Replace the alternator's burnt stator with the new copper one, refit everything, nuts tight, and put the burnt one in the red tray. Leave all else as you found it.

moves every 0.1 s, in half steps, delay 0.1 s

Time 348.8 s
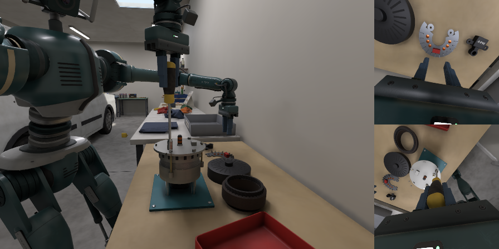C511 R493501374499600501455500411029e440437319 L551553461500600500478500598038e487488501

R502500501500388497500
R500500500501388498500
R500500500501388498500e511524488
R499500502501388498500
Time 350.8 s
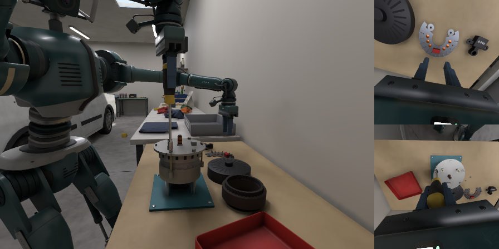C511 R493502374501600500456500590029e450461313 L551553461500600500478500598038e487488501

hold
R500508500
hold
hold
R500508500500546500500e494492495
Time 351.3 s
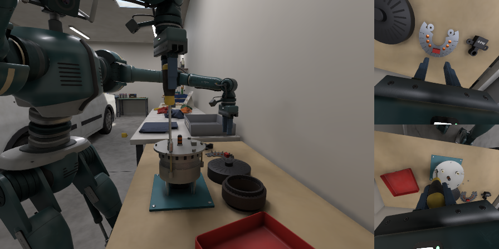C511 R493502374501600500455501590029e450461313 L551553461500600500478500598038e487488500

R500508500500594500500e492486497
R501508498499614502500e493484500
R501510498499614502500e494484501
R500508497500616503500e493480502
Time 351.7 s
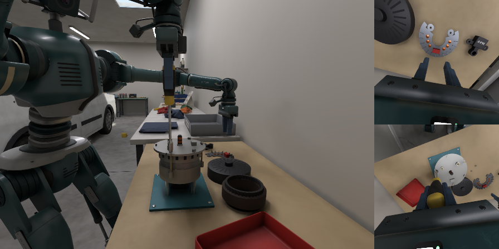C511 R493503374501600500528500596029e449458313 L551553461500600500478500598038e487488501

R498500499499614502500
R498498499499614502500
R498498499498612503500
R498498499498614503500
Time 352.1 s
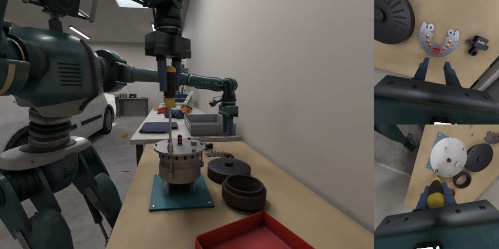C511 R493503374501600500585500552029e447454314 L551553461500600500478500598038e487488500

R498498499498612503500e492476507
R497498498499614502500
R497498498499612502500
R498500499499612504500e491476508
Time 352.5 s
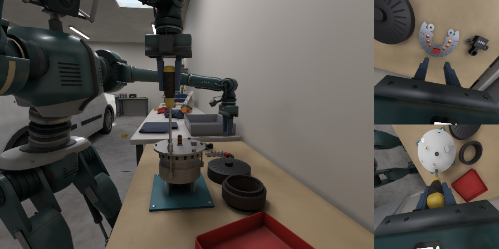C511 R493503374500600500592500462029e445450314 L551553461500600500478500598038e487488500

R498500499499614504500
R497500500498612503500
R497500500498612503500
R498500499499612504500e490472513
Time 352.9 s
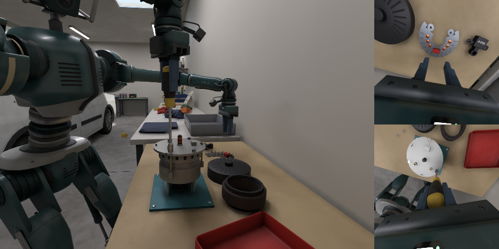C511 R493503374500600500533500406029e443445316 L551553461500600500478500598038e487488500

R500500500499614504500
R500498500499612504500
R498498499500612503500
R498500499499614502500
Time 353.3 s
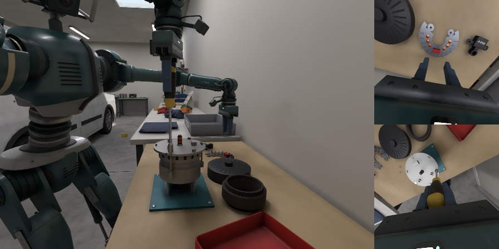C511 R493503374500600501452501412029e441439318 L551553461500600500478500598038e487487500

R499500502498612503500e485468524
R500500500498610503500
R498498499499612502500
R498498499499614502500
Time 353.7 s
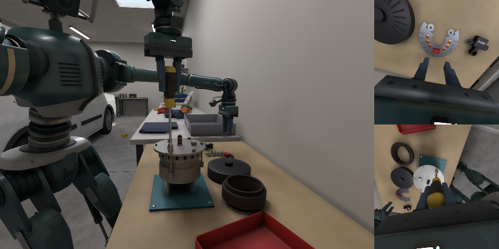C511 R493503374500600501406501467029e437432323 L551553461500600500478500598038e487488500

R501498498500604503500
R501490498499566502500
R500484500499516502500
R498486499498458499500e502502494
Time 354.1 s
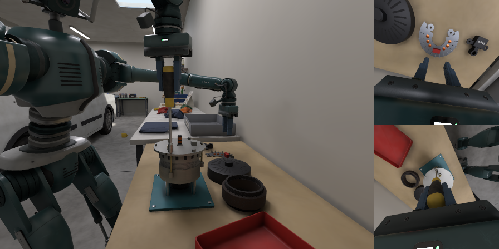C511 R493502374501600501403500526029e435429326 L551553461500600500478500598038e487488500

R500494500500412497500e509518482
R500500500500390497500
R500500500500388500500
R500500500500388500500
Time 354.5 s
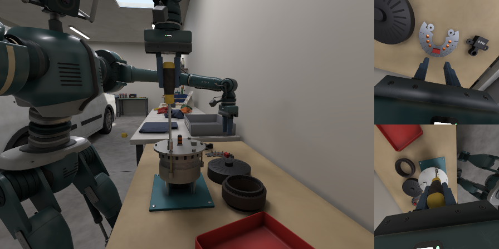C511 R493501374500600501411500454029e438434322 L551553461500600500478500598038e487488500

R500500500501388498500e513526482
R500500500500388497500
R500500500500388497500
R500500500501386498500
